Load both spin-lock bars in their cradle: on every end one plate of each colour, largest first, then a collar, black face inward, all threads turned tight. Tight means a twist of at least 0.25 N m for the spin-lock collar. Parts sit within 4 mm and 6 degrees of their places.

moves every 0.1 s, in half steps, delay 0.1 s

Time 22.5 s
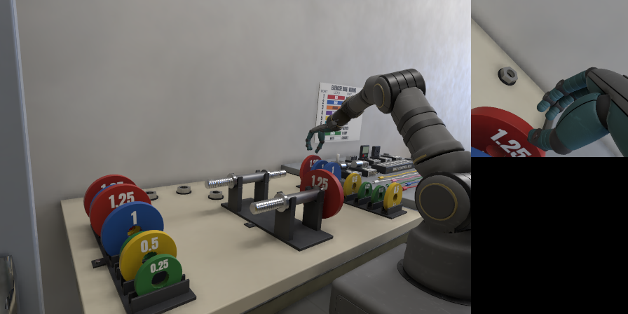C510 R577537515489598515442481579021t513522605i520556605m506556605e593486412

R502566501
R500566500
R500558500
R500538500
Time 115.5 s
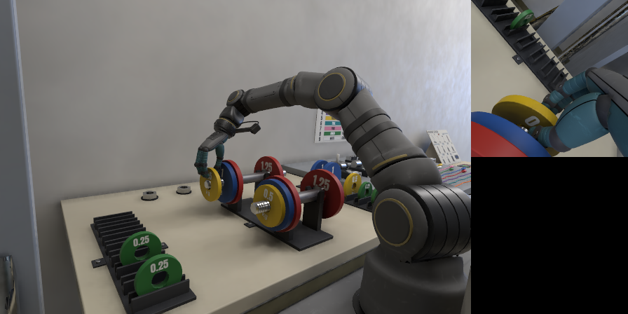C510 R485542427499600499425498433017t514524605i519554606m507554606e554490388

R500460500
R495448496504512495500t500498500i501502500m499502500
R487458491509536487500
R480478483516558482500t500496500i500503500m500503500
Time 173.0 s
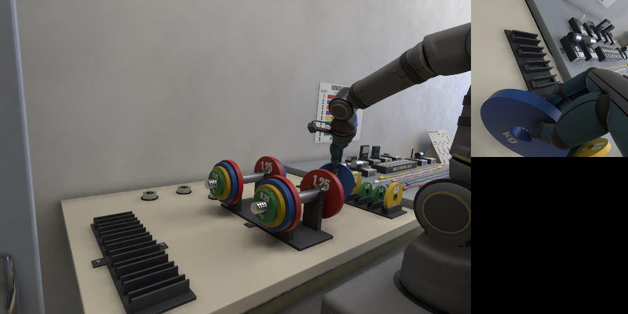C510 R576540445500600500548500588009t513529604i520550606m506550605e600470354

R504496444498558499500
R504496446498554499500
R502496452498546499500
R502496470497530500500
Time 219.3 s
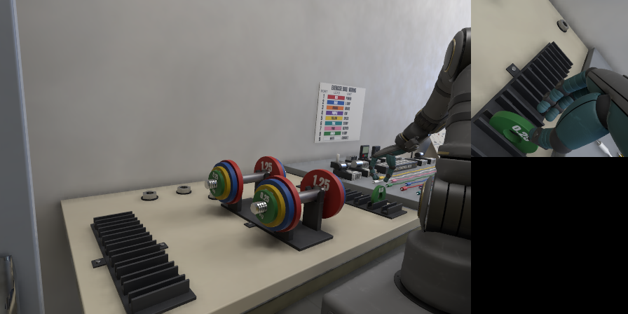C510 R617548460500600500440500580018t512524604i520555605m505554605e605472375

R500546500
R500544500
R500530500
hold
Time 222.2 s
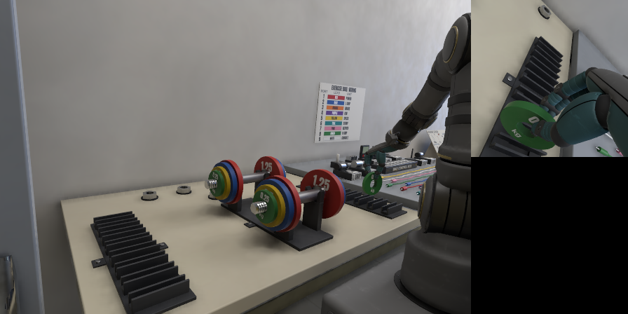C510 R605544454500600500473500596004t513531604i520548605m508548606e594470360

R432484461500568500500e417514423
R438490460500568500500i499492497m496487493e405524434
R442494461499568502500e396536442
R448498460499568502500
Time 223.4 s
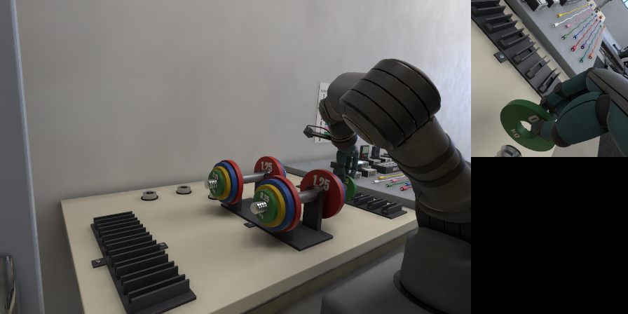C510 R577543432501600500579499561004t514531604i520549605m505547606e547498336

hold
hold
Rt500521491i498491496m500489493
hold
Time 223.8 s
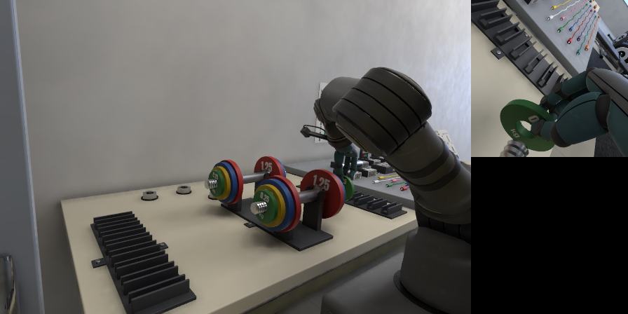C510 R576543432500600500580500559004t514531604i520549605m505547606e547498337

hold
R502496501
hold
hold
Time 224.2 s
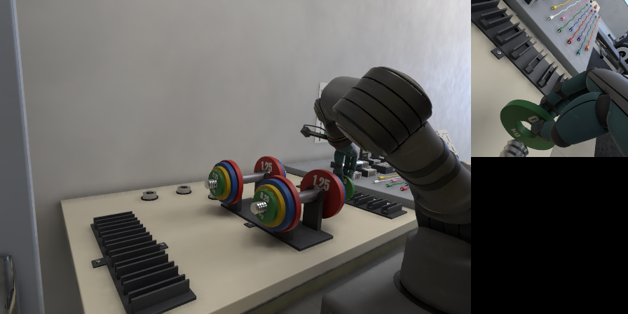C510 R576543432500600500580500560004t514531604i520548605m507547605e547498337

hold
R492500494501496498500
R485500487502492497500
R482500484
R485498487
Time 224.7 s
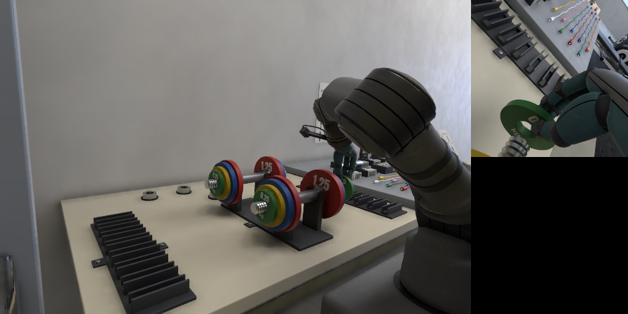C510 R575543430501600501578498562004t514531604i520548605m507547605e548499333

R485498489500498500500
R485498489
R484498488
R483498490
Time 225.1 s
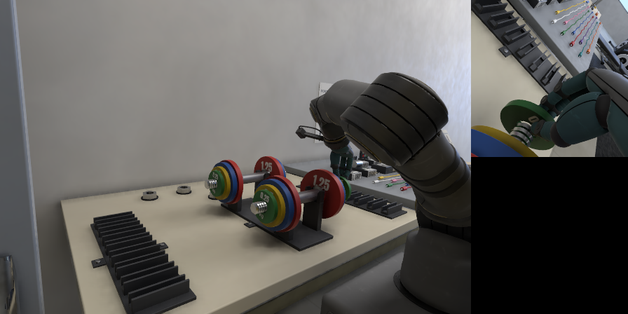C510 R572543428502600501578498563004t514531604i520548605m507547605e548501330

hold
R494500498
R500500500
hold
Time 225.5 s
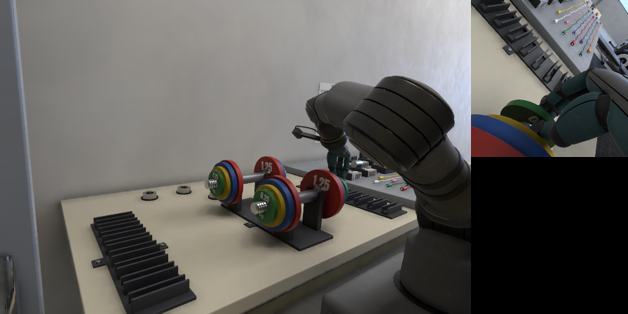C510 R570543427502600501578498563004t514531604i520548605m507547605e548501329

R502498501
Rt499516494i499494498m498491496
Rt499506499i500498500m499497499
Rt500499500i500501500m500501500
Rt500499500i500501500
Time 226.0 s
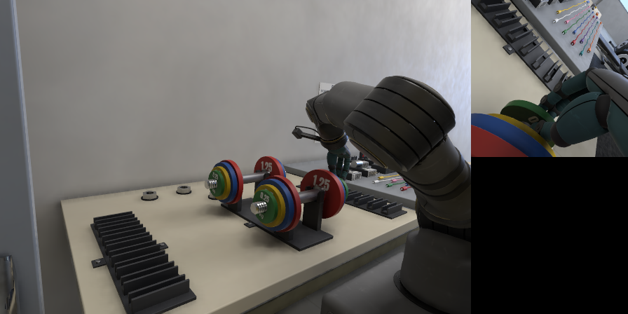C510 R570543427502600501578498563007t513529605i521549605m507548606e548501329

Rt500498499i500502499m501502499
Rt500498499i500502499m500502499
Rt500496500i500503500m500503500
Rt500495500m500503500
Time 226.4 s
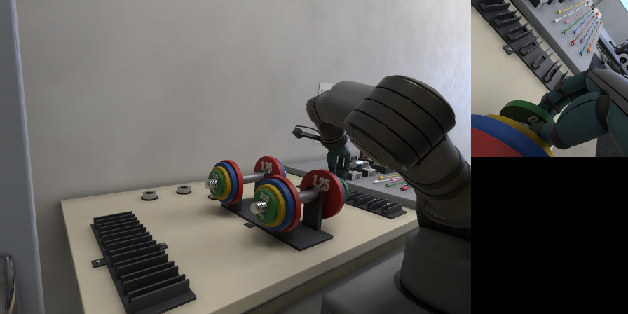C510 R570543427501600501578498563009t514529604i521551604m507551605e548501329

R499498502m500501500
R500478503t500494501i500499500
R504458505499494502500t500491501i500501500m500503500
R510460510493472510500t500491501i500502500m499503500
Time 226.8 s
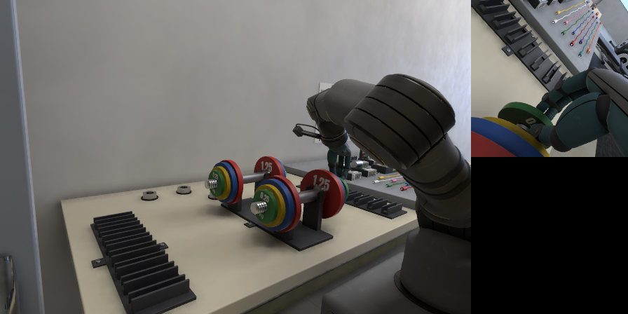C510 R570540427501600501577499564015t514525604i521552605m507553605e549500330

R520476517484450518500t499496500i499503500m499503500e562426510
R525494520480434525500t499498500i499505500m499504500e582408523
R525504523477428528500m499503500e595406536
R522510521477426528500t500499500i500504500m499504500
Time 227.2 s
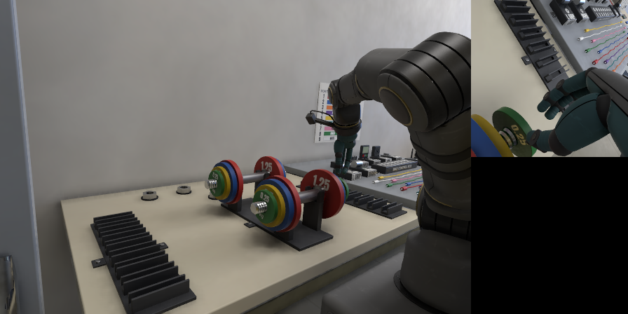C510 R573537430489599488549516586024t513520605i520557605m506557605e562485333

R519516518477426528500
R511520513480426528500t500498500i500502500
R506524509480428528500m500501500
R499528504480428528500m500501500
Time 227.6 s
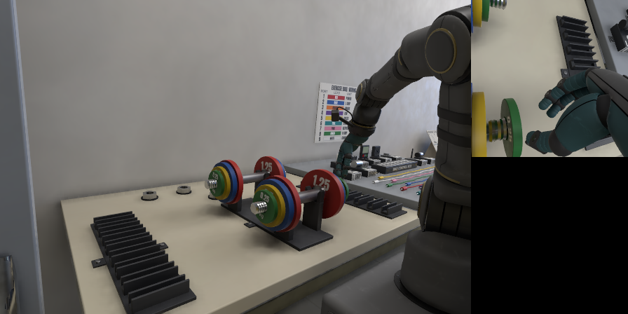C510 R575539431483594470507531595028t513519605i520559605m505560605e576475342

R498530503478430526500i500501500
R493534500483444520500
R488534496489462515500
R481528489
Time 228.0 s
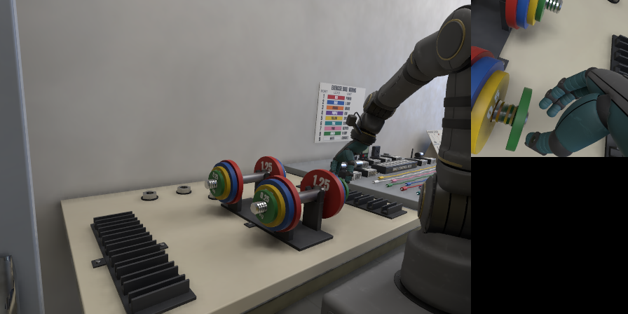C510 R575545431485587453465540585029t513518605i520560605m506560605e590470356

R474516481498494503500
R469506478
R469502478
R478500486
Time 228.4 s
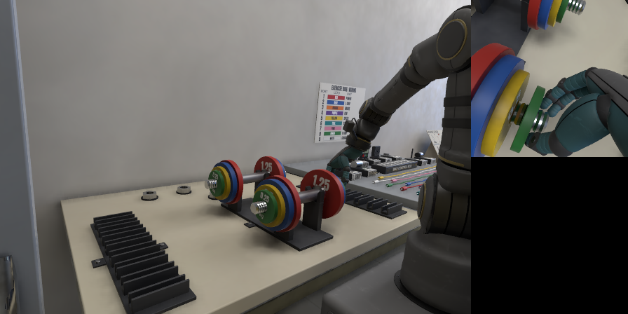C510 R569548427486586451460541582030t513518605i520560605m506561605e590470356

hold
hold
hold
R508486506i500500501
R516470512t502500500
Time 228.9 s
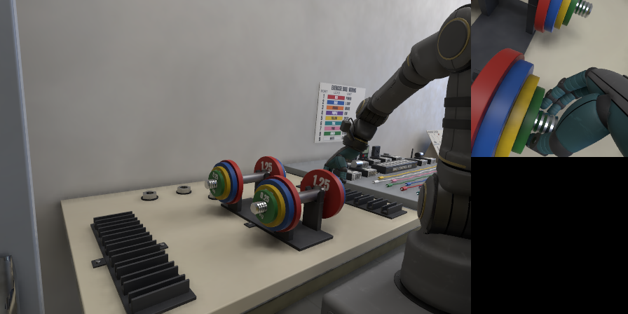C510 R568548426486586451460541582030t511518605i520560605m506561605e589470356

R524460518
R524462518
R517474515
hold
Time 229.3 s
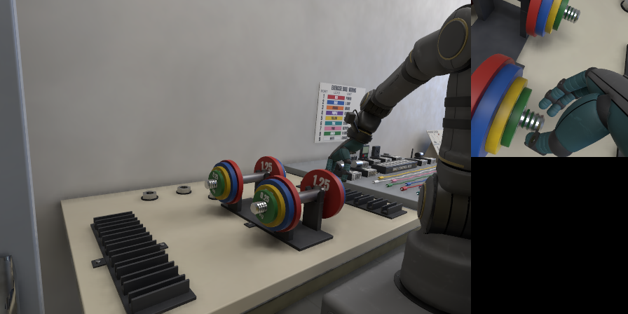C510 R571542428485586451460541582030t513518605i520561606m506561605e590470356

Rt499500500
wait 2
R500496500
R502486501e493488500
R502470501e493472500
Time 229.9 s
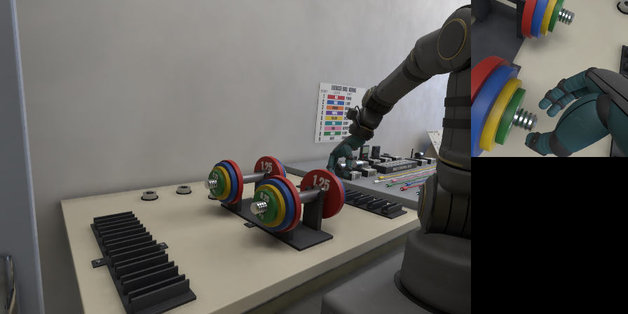C510 R572540429486586451460541582030t512518605i520560606m506561605e590469356

R500456503e497456500
R499444502e498450499
R499440502e500450497
R500444500e498452499
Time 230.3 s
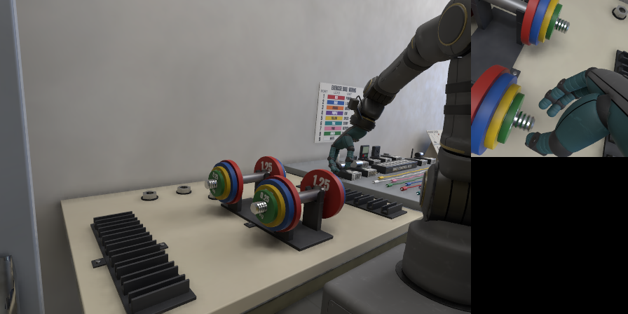C510 R573533429486586451460541582030t512518605i520560606m506561605e589463356

R500448500e500452500
R502452501e500450500
R500450503e500450500
R500454503e502450501
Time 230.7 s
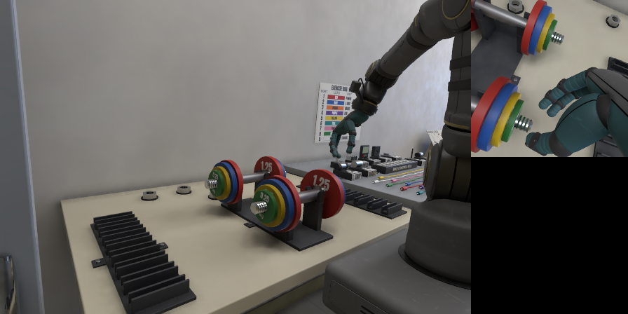C510 R573522429486586451460541582030t512518605i520560606m506561605e589452356

R499452502e500450500
R499452502e500450500
R500452500e500450500
R500462500e502450504
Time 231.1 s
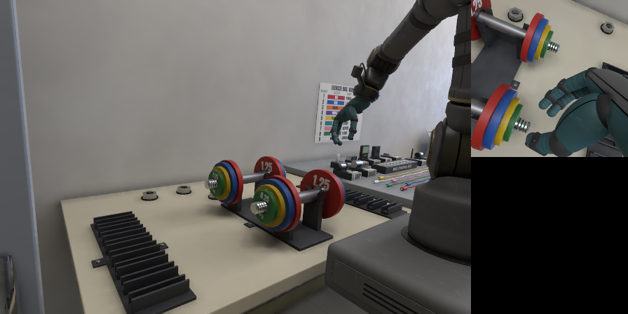C510 R572513429486586451460541582030t512518605i520560606m506561605e589443356

R502478501e502466504
hold
hold
R499498502
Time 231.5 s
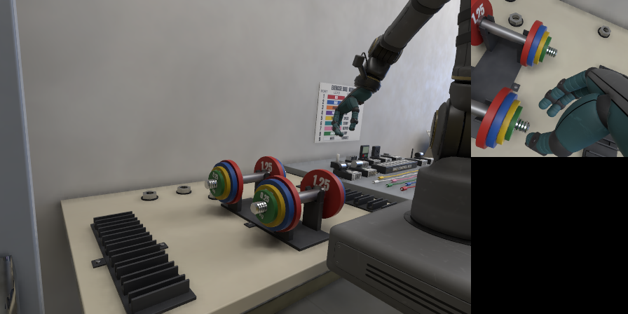C510 R573510429485586450460541582030t512518605i520560606m506561605e589439356

hold
hold
B501498500
B508491500
B518480500
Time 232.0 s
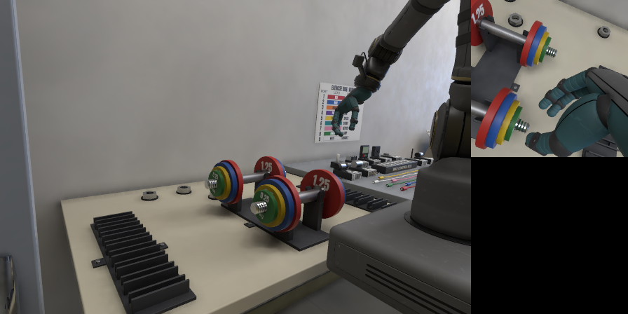C510 R573509430486586451460540582030t512518605i520560606m506561605e590439358

B527469501
B532462501
B533461501
B529466500
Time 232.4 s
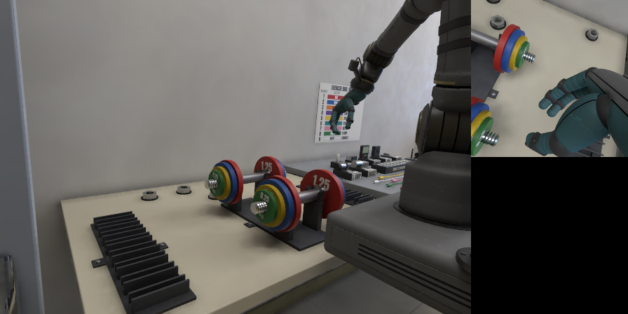C510 R577509447486586451460541582030t512518605i520560606m506561605e593439372

B521475500
B511487500
hold
hold
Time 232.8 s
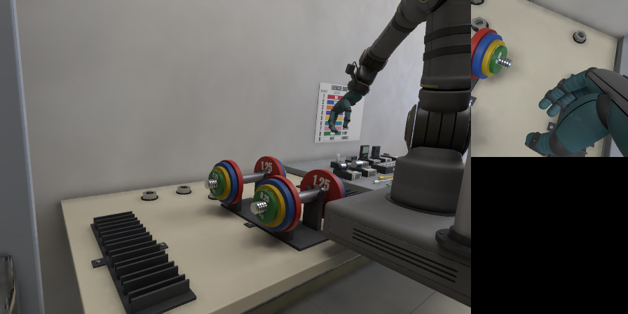C510 R580509459486586450460541582030t512518605i520560606m506561605e596439386

hold
hold
R488516531504506501500t500499500i500501499m500501500
R475534558509512501500t500498500i500502499m500502500
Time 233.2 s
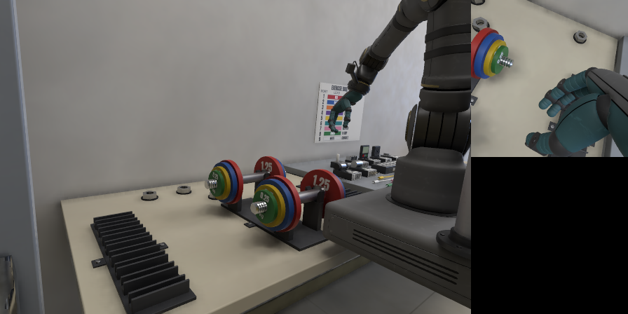C510 R579509459486586451460541582030t512518605i520560606m506561605e596439386

R460554592513520502500t500497500i500503500
R452566611516524502500m500502500
R444572622518528503500t500497500i500503500m500502500
R441574625520528502500m500502500
